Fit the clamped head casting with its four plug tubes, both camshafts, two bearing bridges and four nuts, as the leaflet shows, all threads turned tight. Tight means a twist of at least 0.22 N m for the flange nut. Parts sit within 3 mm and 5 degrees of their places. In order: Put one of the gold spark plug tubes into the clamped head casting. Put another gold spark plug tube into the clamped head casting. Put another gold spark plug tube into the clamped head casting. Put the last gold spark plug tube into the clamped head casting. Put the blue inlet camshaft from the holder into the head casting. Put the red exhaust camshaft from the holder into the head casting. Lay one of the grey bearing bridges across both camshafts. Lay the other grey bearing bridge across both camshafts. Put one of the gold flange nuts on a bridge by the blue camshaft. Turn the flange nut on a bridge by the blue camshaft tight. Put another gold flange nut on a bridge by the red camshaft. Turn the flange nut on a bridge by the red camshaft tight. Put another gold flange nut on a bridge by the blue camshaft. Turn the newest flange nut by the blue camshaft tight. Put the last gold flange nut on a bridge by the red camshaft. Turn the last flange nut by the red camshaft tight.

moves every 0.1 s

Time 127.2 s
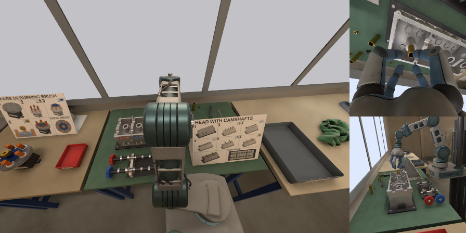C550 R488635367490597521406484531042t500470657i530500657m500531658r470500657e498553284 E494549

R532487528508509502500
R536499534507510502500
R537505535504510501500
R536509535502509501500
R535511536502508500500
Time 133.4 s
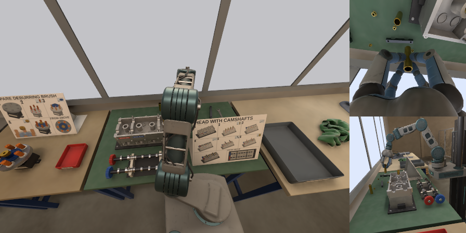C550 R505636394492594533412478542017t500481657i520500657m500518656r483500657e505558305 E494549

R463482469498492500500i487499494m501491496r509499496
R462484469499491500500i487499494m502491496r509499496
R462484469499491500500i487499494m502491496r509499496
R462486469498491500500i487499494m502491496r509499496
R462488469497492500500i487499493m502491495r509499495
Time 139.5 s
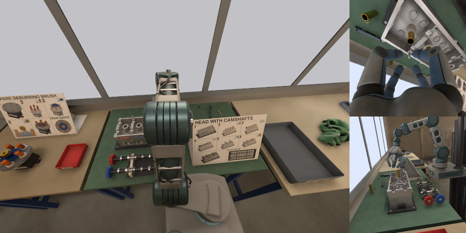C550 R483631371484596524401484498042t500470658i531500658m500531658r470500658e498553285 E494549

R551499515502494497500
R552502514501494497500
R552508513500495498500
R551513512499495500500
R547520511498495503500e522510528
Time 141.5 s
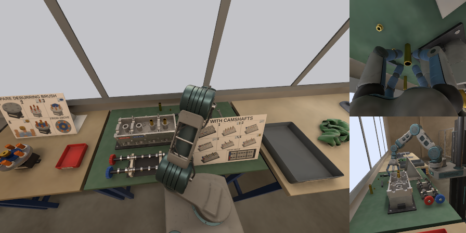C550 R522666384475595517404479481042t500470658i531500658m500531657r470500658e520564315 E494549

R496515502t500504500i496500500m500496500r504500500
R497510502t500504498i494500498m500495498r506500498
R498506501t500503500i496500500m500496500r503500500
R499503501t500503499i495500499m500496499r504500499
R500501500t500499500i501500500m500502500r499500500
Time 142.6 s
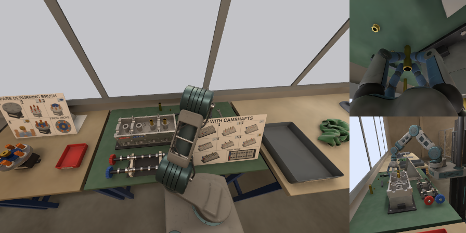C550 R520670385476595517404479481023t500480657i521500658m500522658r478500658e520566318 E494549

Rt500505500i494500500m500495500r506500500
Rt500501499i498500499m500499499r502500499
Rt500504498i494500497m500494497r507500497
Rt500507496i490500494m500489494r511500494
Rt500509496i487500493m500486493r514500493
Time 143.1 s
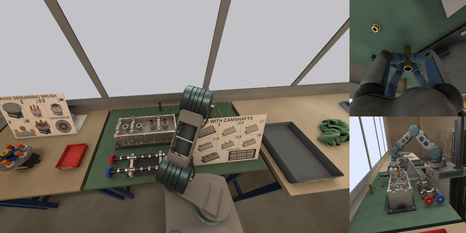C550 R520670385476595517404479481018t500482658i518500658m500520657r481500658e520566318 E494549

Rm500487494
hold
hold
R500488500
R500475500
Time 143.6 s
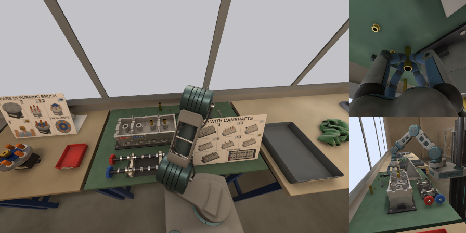C550 R520668384475595517404479481017t500483657i517500657m500519657r482500658e519566317 E494549

R498461499501500499500
R494451498501501498500
R486448496502502496500
R480451494503502495500
R472455492504503495500
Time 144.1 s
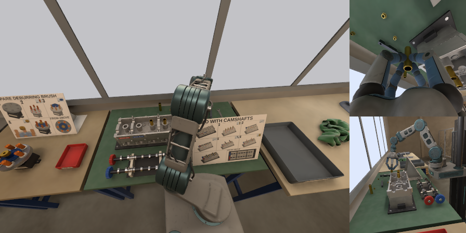C550 R515643383481596522403485483017t500483657i517500657m500519657r482500658e511557304 E494549

R466459490505504495500
R461465488504504496500
R457470486503503498500
R455476486502503501500
R452481485500503503500
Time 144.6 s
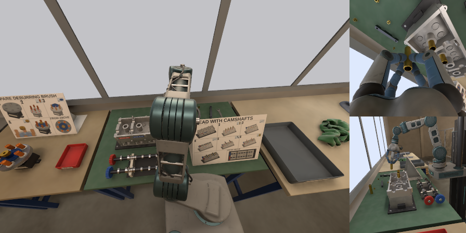C550 R496626377488595529401491489017t500483657i517500657m500519657r482500658e501552286 E494549

R451486485498503504500
R450490484498503504500
R450495483498503505500
R449499482497503505500e489503493
R450504483496504505500e487505497
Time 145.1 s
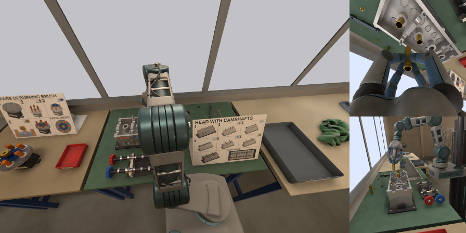C550 R466621367482595527402483496017t500483657i517500657m500519657r482500658e495552280 E494549

R452509483495504504500
R458513486495503502500
R466515489495503500500
R475515491496502499500
R484514494497502499500
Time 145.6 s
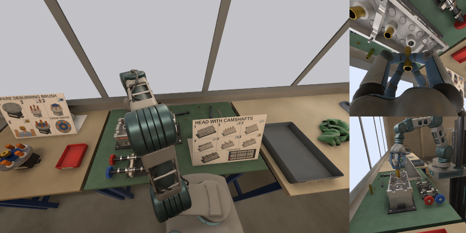C550 R447627360482596519402480504017t500483657i517500657m500519657r482500658e488555283 E494549

R492512498
R496509499
R499504499500500500500
hold
hold
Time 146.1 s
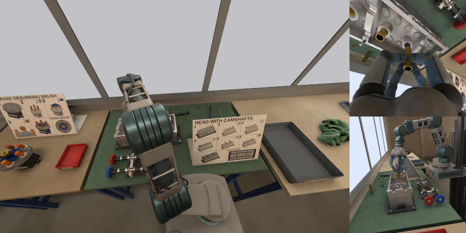C550 R443632358483597518402481506017t500483657i517500657m500519657r482500658e487556284 E494549

R501504499502500501500
R502509497503500502500
R503510495504500503500
R503509496505500504500
R502507498
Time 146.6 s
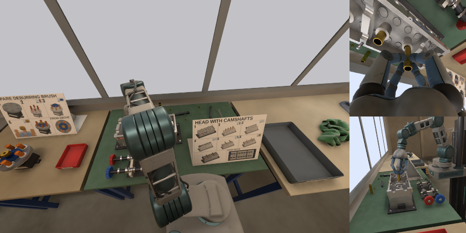C550 R444636357478595523403477504017t500483657i517500657m500519657r482500658e488555280 E494549

R501505499
R500504500499500499500
R500502500498500498500
R499501502496500496500
R497501504494500494500
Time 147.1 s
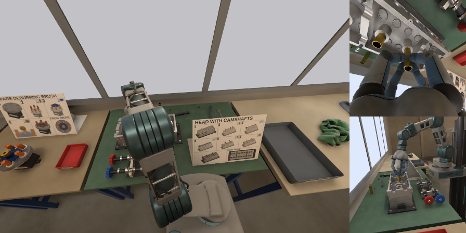C550 R444638357481596521402479505017t500483657i517500657m500519657r482500657e487555282 E494549

R496502504494501495500
R497503503496501496500
R499502501498500498500
hold
Rm500489495
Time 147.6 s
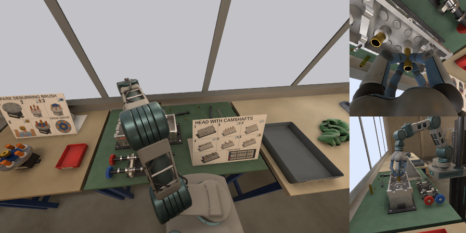C550 R443639358487598515401486507017t500483657i517500657m500519657r482500657e484557287 E494549

R500499500
R500501500
R500506500
R501512500
R501517500
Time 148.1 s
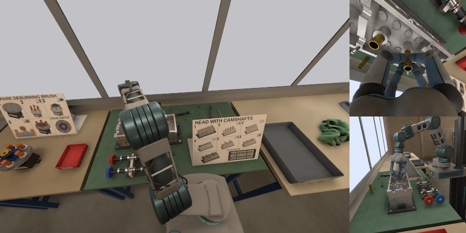C550 R443643358487598515401486507017t500483657i517500657m500519657r482500657e484558287 E494549

R500518500
R500515500
R500511500
hold
hold
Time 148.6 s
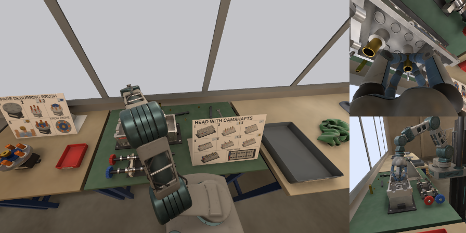C550 R443648359487598515401486507017t500483657i517500657m500519657r482500657e483559289 E494549

hold
R500502500t500504499i494500498m500494498r507500497
R499500500t500499500i500500501m500499500r499500500
R499500500t500498500i502500500m500502500r498500500
Rt500496500i504500500m500504500r496500500
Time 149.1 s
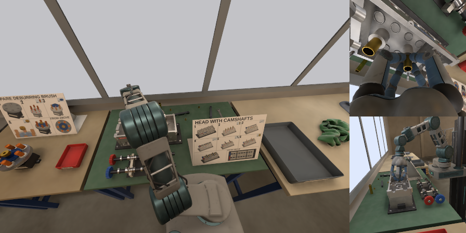C550 R443647359487598515401486507019t500481658i519500658m500520658r480500658e483559289 E494549

Rt500489499i511500499m500511499r490500499
Rt500487500i512500500m500512500r489500500
Rt500491500i509500500m500507500r492500500
hold
R500498500i501500500
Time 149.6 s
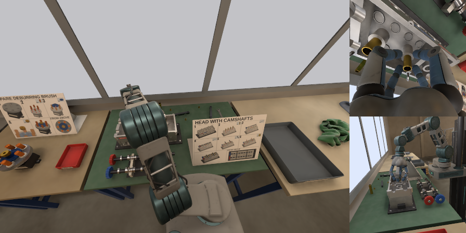C550 R443648359487598515401486507042t500469657i530500657m500531657r469500658e483559289 E494549

R500488500
R501477501
R504468508501503501500
R508465517503507503500
R513475530504511505500
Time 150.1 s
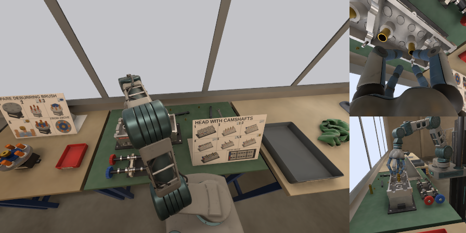C550 R445633364485597519402482513042t500469657i530500657m500530657r469500658e485557288 E494549

R518490541504514506500
R519502547503515505500e503510526
R520507548502514503500
R519510546502514502500
R519513547501514502500
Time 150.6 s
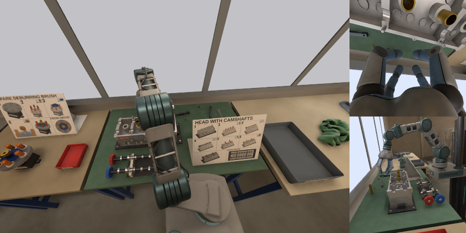C550 R455635389485595527411475538042t500469657i530500657m500530657r469500658e487561302 E494549

R519516546501513502500
R518519545501513502500
R518521543501514501500
R517523542501513499500
R513523536502511497500
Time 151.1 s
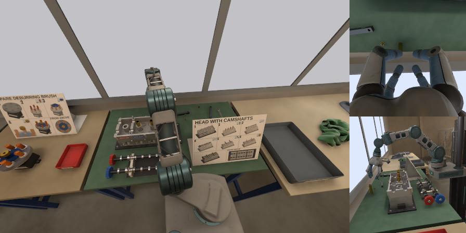C550 R465646413492595530423475559042t500469657i530500657m500530657r469500658e488571323 E494549

R510522529502510496500
R506519520502508497500
R504517513502505498500e494516510
R502512507501503498500
R500508503501502499500
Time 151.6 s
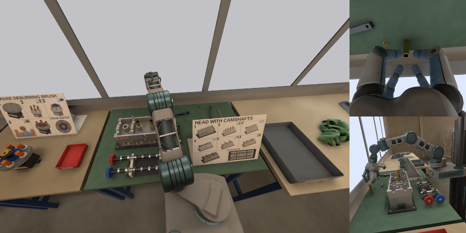C550 R468656421500595532429477566042t500469657i530500657m500530657r469500658e486581332 E494549

R500505502
hold
hold
hold
hold
R502507502
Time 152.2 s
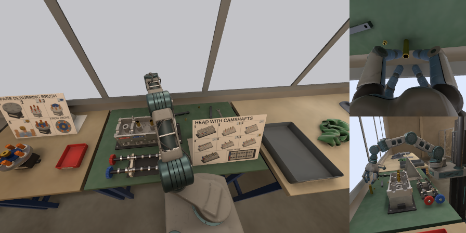C550 R468656422500594533429477567042t500469657i530500657m500530657r469500658e486581332 E494549

R504516504
R504523507
R503524508
R501521507
R501516506t500504500i496500500m500496500r504500500
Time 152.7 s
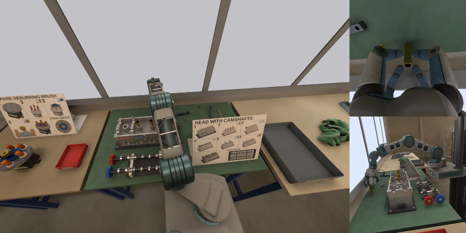C550 R469668425500594533429477567042t500469657i530500657m500530657r469500658e486587336 E494549

R500510504t500503499i495500498m500496498r505500498
R500507502t500504500i497500500m500497500r504500500
R500503501t500502499i496500499m500497499r504500499
Rt500501501i500500501m500499501r501500501
Rt500502499i497500499m500497499r504500499
Rt500503501i497500501m500498501r503500501
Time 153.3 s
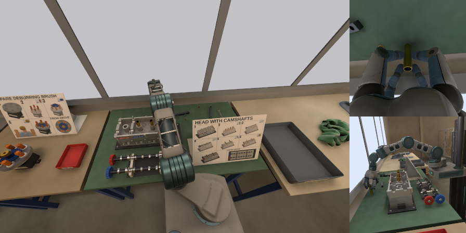C550 R469671426500594533429477567033t500474657i526500657m500526657r475500657e486589338 E494549

Rt500504500m500497500r504500500
Ri497500501m500497501r504500501
Rt500505500i495500500m500496500r505500500
Rt500505500i495500500m500496500r505500500
Ri494500500m500496500r505500500
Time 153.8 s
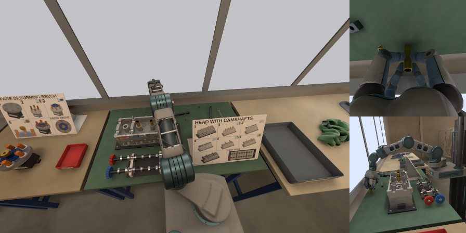C550 R469671426500594533429477567022t500480658i521500658m500521657r481500658e486589338 E494549

Rt500499500i499500500m500496501r501500500
Ri500500499m500498500
Rt500504498i494500497m500496498r506500497
Rt500508497i488500495m500492495r511500495
Rt500510496i485500493m500489494r514500493
hold
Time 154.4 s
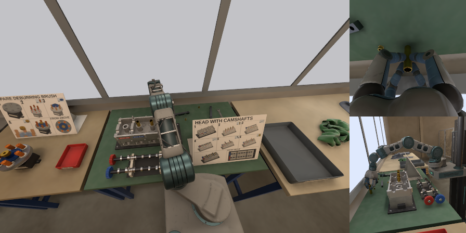C550 R469671426500594533429477567017t500481657i519500658m500518657r482500657e486589338 E494549

hold
hold
R500489500t500505498i490500496m500494497r509500496
R499476499
R496462494500497501500
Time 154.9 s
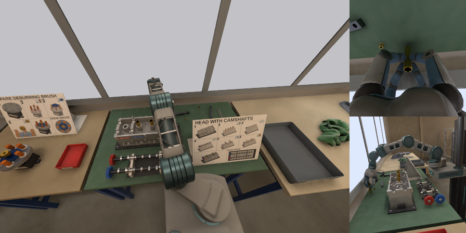C550 R469666426500594533429476567017t500481657i519500658m500518657r483500657e486587337 E494549

R492455488499493503500i489500495m500493497e505479485
R487455480499491504500t500507497i488501494m500492496r510501495
R482460474500489505500i487501494m500491496r512501495
R478465468500488505500i486501493m500490495r512501494
R476468465500488503500i486501493r512501494
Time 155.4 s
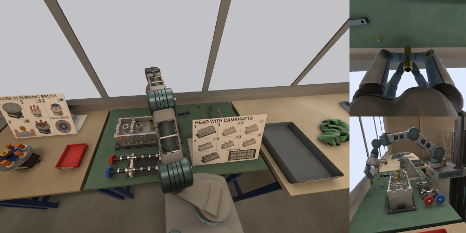C550 R461644415487594532421471553017t500482657i519500658m500518656r483500657e489573325 E494549

R475471463500488502500t500508497i486501493r512501494
R474474462500488500500i486501493m500491496r512501494
R474477461500487499500
R472479460500487499500
R473481459500487498500
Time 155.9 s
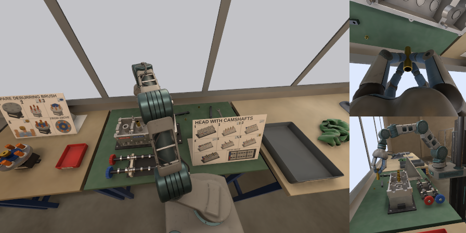C550 R447630394480593530410470533017t500482657i519500658m500518656r483500657e486563308 E494549

R473483458500487498500
R472486457500487498500e493492472
R472489457500486498500i486501493r512501494e492495473
R472494457499485497500i486501493r512501494
R473499458499486496500t500508496i486501493r512501494
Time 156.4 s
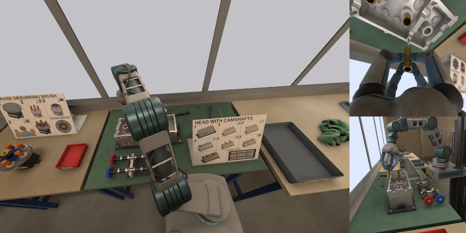C550 R431623370477594524404474508017t500482657i519500658m500518656r483500657e483559293 E494549

R476507464498487495500i486502493r512502494
R480512472498489496500i486502493r512502494
R486516483498492497500i486502492r512502494
R492517491499495499500i486502492r512502494
R496514496499497500500i486502493r512502494
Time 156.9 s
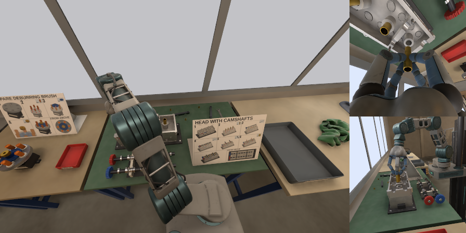C550 R422629357479596518402480492017t500482657i519500657m500518656r483500657e479559288 E494549

R498509499i486502493m500492496r512502494
R500504501500499500500i486502493r512502494
Ri486502493r512502494
Ri486502493r512502494
Ri486502493r512502494
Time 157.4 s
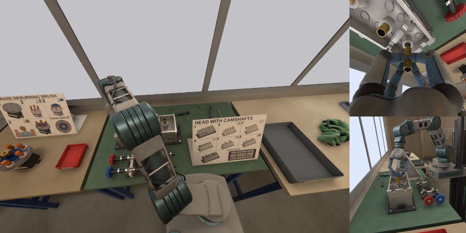C550 R422633357479596517402480490017t500482657i519500657m500518656r483500657e478560288 E494549

Ri486502493r512502494
Ri486502493r512502494
R500500499i486502493r512502494
R501503498501500500500i486502493r512502494
R503505498503500500500i486502493r512503494
R504507498504500502500i486503493r512503494
R503507497504500504500i486503493r512503494
